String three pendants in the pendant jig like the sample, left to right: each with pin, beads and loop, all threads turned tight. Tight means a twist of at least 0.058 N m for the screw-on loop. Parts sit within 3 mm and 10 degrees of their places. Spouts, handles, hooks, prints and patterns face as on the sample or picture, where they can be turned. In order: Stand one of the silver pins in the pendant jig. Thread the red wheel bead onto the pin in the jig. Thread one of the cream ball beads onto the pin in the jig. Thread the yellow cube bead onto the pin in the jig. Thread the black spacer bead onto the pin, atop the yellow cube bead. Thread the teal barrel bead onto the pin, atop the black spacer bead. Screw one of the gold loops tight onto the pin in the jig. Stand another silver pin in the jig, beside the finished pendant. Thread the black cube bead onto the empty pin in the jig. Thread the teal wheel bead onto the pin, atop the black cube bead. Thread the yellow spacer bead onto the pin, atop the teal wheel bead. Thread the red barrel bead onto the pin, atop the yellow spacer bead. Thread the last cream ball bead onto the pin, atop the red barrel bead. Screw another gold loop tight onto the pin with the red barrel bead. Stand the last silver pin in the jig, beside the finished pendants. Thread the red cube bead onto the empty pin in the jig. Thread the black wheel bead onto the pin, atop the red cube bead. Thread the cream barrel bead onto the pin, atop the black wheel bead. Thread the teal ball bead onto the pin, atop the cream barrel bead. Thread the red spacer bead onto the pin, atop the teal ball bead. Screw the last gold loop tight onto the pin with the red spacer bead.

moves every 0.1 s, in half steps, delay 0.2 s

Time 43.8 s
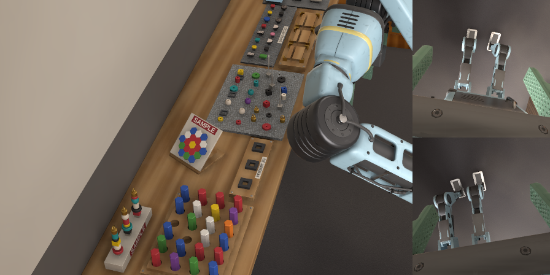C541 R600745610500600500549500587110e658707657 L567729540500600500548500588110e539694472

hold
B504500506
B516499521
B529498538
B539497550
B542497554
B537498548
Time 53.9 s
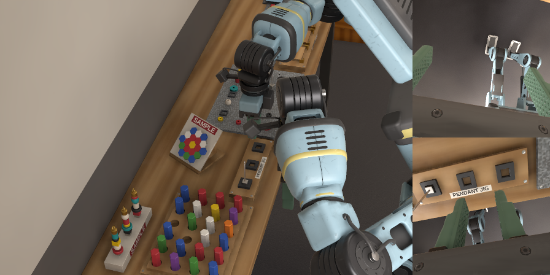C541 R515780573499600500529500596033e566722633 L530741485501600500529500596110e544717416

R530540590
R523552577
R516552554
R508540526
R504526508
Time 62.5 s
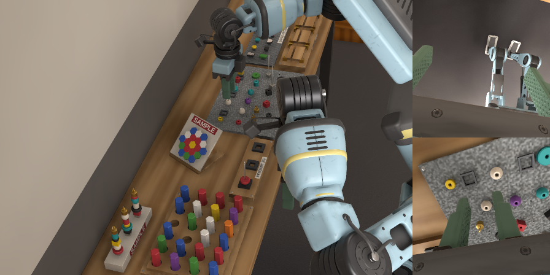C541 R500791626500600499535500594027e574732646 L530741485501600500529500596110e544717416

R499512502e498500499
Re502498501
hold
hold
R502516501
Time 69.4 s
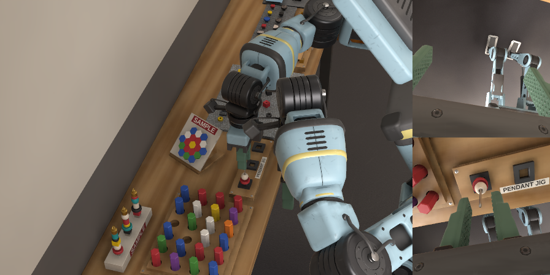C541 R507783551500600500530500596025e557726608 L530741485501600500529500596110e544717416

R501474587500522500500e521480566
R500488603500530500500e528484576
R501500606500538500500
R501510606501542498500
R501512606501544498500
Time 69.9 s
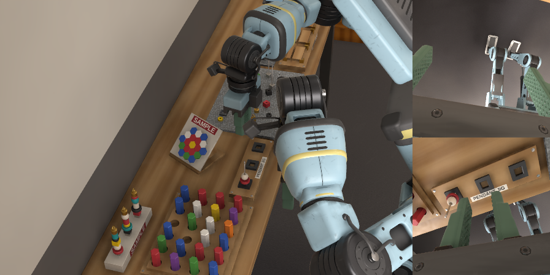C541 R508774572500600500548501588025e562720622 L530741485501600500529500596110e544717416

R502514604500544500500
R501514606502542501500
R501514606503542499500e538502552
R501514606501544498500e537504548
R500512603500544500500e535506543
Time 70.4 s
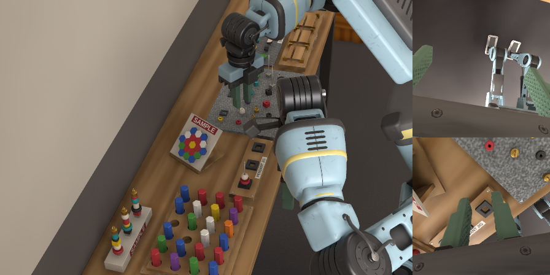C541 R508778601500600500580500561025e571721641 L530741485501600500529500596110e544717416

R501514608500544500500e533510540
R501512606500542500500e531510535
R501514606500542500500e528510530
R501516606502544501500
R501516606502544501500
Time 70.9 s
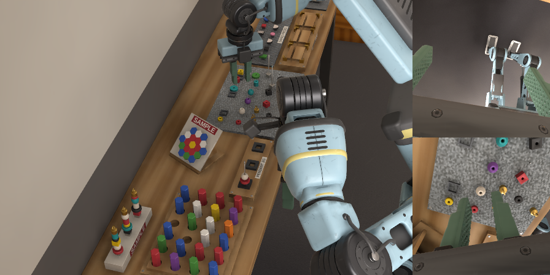C541 R509782630500600499597500523025e581723652 L530741485501600500529500596110e544717416

R502522604500542500500
R501528601500538500500
R500542590500530500500
R500548571502522501500
R501544542502512501500
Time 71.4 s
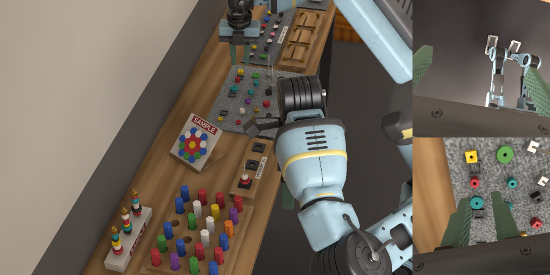C541 R510788659500600499599500484025e586728658 L530741485501600500529500596110e544717416

R501532517
R499516504
R500506500
hold
R500500500500502500500
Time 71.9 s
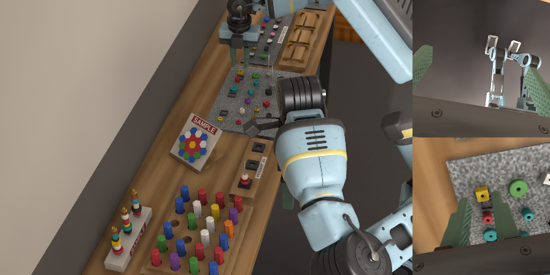C541 R510797667500600500597500476025e585733658 L530741485501600500529500596110e544717416

hold
hold
R501512498
R501524498500502500500
R502524501
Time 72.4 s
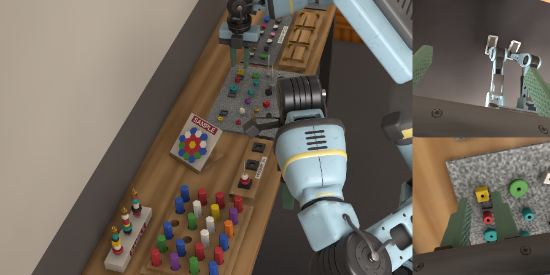C541 R510797667500600500597500476025e585734658 L530741485501600500529500596110e544717416

R500518500
hold
hold
R500500500500500500485
R500500500
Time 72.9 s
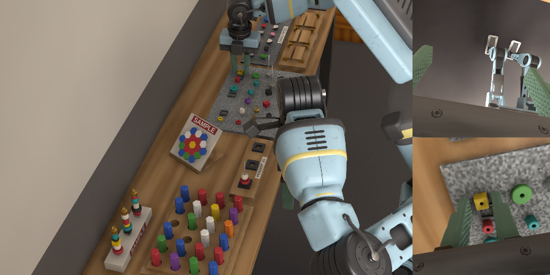C541 R510802666500600500597500475025e585736658 L530741485501600500529500596110e544717416

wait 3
R500500500500500500495
hold
hold
R500486500
R500468494500498500500
R499450470500494500500e500470500
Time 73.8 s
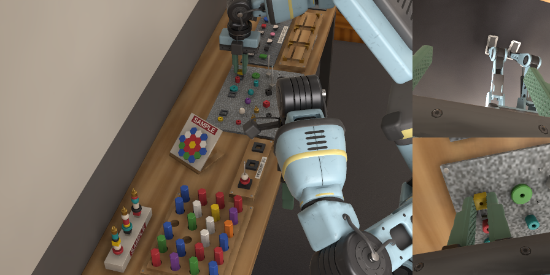C541 R510802666500600500597500475015e585736658 L530741485501600500529500596110e544717416

R500442443500486500500e503460499
R499446420500476500500
R498458403501468498500
R498468396501460498500
R499474394498454499500
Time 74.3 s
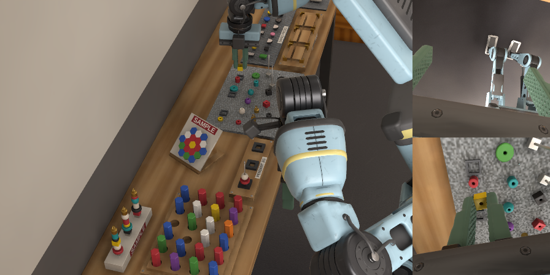C541 R510788652500600500599500489015e586728658 L530741485501600500529500596110e544717416

R500480391498452499500
R498482390500452500500
R497482392500454500500e469484465
R497482392498454499500e467486460
R497482392498452499500e464488455
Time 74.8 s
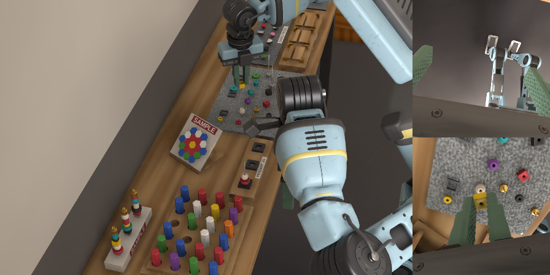C541 R509782622500600501595500532015e580724652 L530741485501600500529500596110e544717416

R500484391500452500500e462492450
R498482390499452502500e463490446
R497484392498454499500e463490440
R497482392498454499500
R498484390500452500500
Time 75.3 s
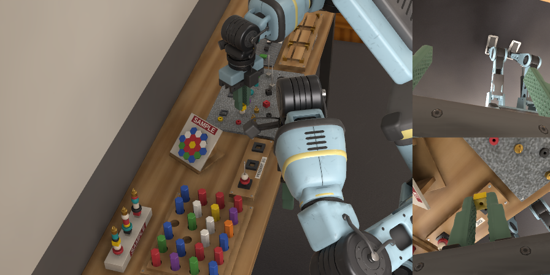C541 R508777592500600500571500571015e570721639 L530741485501600500529500596110e544717416

R500488391500454500500
R497490392499458502500
R498496396499466502500
R499506407500474500500
R499514437498484499500
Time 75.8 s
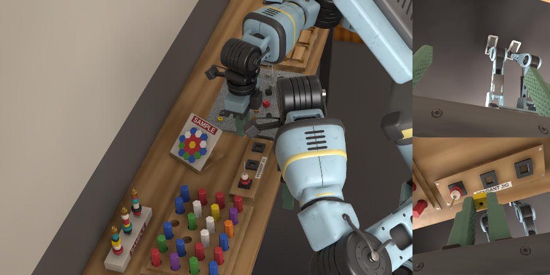C541 R507773565500600500538500592015e561720619 L530741485501600500529500596110e544717416

R500520468
R499514489
R498504499500500500500
hold
R500500500
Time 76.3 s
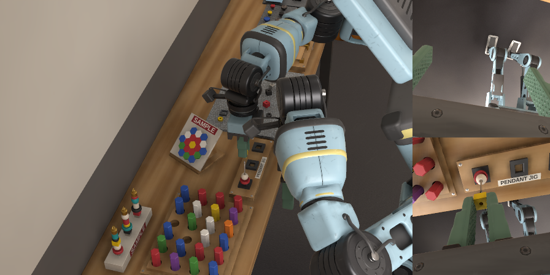C541 R507776550500600500526500597015e558722607 L530741485501600500529500596110e544717416

R500502500
R502510501
R503520499
R501522498
R500520500
R500520500
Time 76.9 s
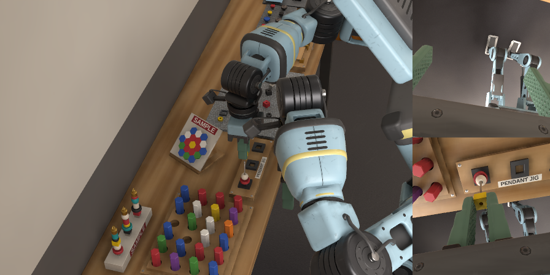C541 R507779550500600500526500597015e558723608 L530741485501600500529500596110e544717416

R500524500
R500536500
R500544500e499512502
R500536500e498512499
R500522500
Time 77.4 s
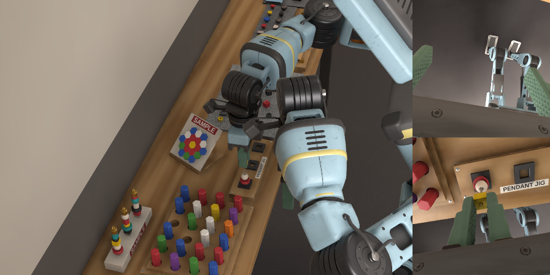C541 R507786550500600500526500597015e557727608 L530741485501600500529500596110e544717416

R500510500
hold
hold
R500500500500500500510
R500500500500500500508
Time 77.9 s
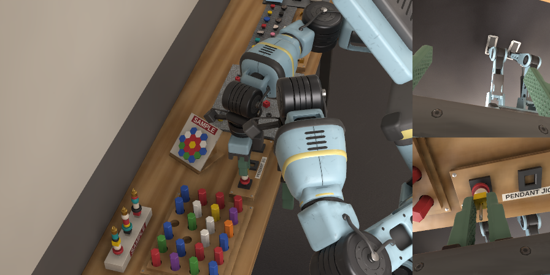C541 R507791550500600500526500597015e557729608 L530741485501600500529500596110e544717416

hold
hold
R500498500
R500488500
R500474500
R499458502
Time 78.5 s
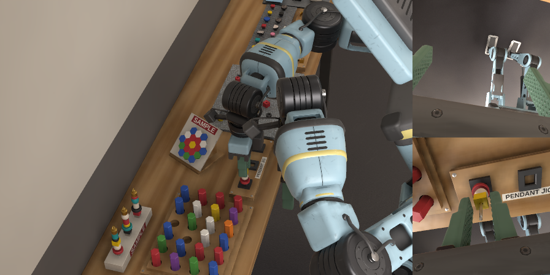C541 R507791550500600500526500597023e557729608 L530741485501600500529500596110e544717416

R501448504
R506452521
R513468544
R521484570
R528496589500502500500
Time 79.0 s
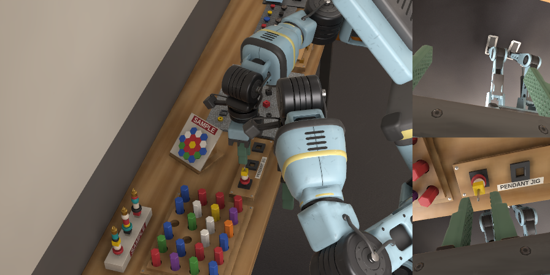C541 R508781552500600500526500597023e558724610 L530741485501600500529500596110e544717416

R530504596e533494586
R529510598e541494587
R530514596
R530516596501502498500
R529520598
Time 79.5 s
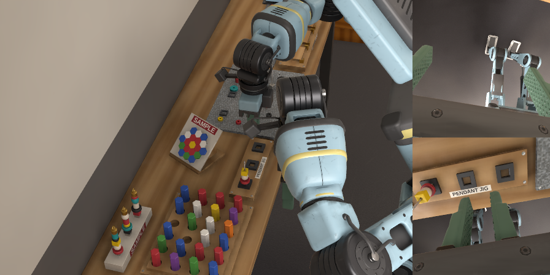C541 R515780576500600499527501596023e566721632 L530741485501600500529500596110e544717416

R530520596502502501500
R529526593
R527532591500502500500
R523542579e545518544
R519550563
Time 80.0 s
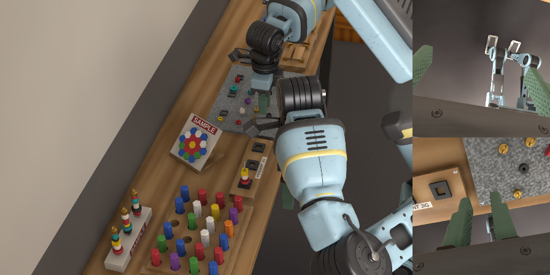C541 R524785602500600500528500596023e580725653 L530741485501600500529500596110e544717416

R511542537
R503530516
R501516503
hold
R500500500
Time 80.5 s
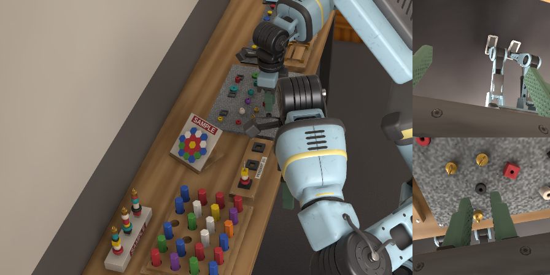C541 R528796616500600500528500596023e589731661 L530741485501600500529500596110e544717416

hold
hold
R496508501
R496516501
R497526501
R497528501
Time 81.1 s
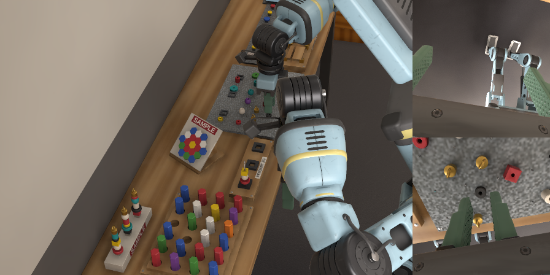C541 R528798616500600500529500596023e589731661 L530741485501600500529500596110e544717416

R498524499
R500514500
R500506500
hold
hold
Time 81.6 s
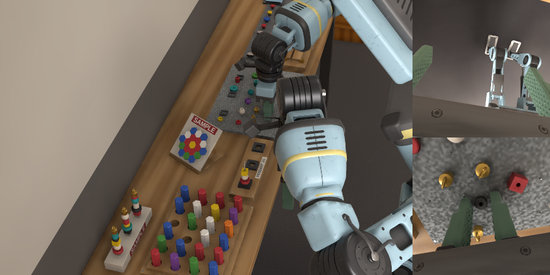C541 R527804616500600500529500596023e588734660 L530741485501600500529500596110e544717416

R500500500500502500487
hold
hold
hold
hold
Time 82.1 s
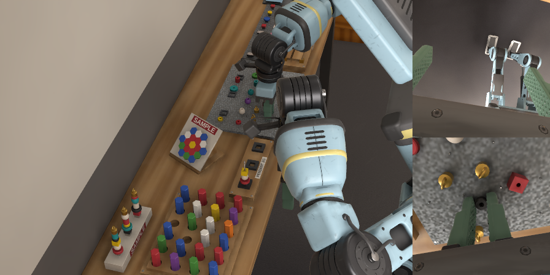C541 R527804616500600500529500596015e588734660 L530741485501600500529500596110e544717416

hold
R500488500
R499472496
R494454479
R488442458e476468477
R481440437e460466462
R477448423e452472453
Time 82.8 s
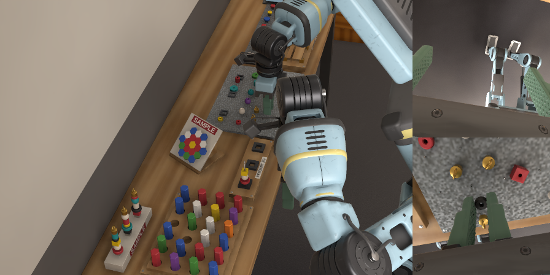C541 R526796613500600500529500596015e587732660 L530741485501600500529500596110e544717416

R475458414e449474443
R473464409500498500500
R472468405
R472472405
R471474407
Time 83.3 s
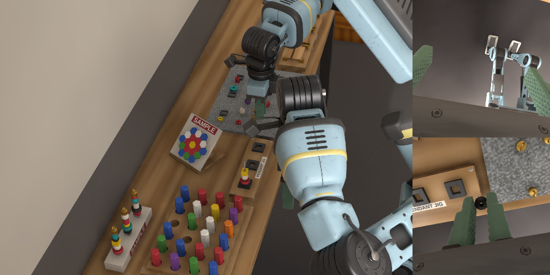C541 R519784591500600500529500596015e575724646 L530741485501600500529500596110e544717416

R471476407
R471478407
R473482407e468488412
R476490412
R477500423
